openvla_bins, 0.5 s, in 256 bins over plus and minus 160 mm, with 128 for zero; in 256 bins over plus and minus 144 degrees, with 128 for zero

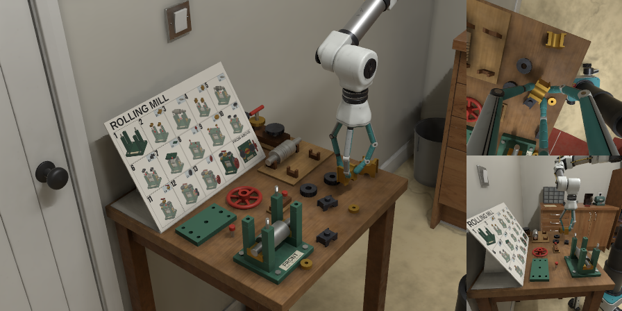R 296 38 1565, 5 84 53, 62 39 -68, 27, tips 0 -30 203, 13 7 199, -14 6 199. Base. Camera 972, -6 -84 -54

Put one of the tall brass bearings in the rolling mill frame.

62 122 45 127 101 111 18 128 128 128 128 128 128 128 128 128 128 128 128
